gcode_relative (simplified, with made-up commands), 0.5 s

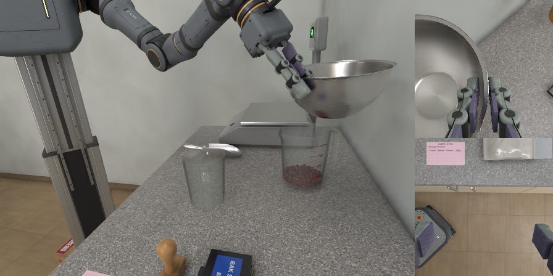R 633 -227 284, 22 27 -94, 70 -71 -4, 106. L 709 428 279, 60 17 -78, 10 -99 -13, 10. Camera 995 91 346, -84 42 -34, 47 88 -9

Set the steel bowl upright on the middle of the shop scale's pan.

T2 G91 G1 X-69.9 Y71.5 Z-14.6 A-0.6 B-0.2 C20.2 S0.0
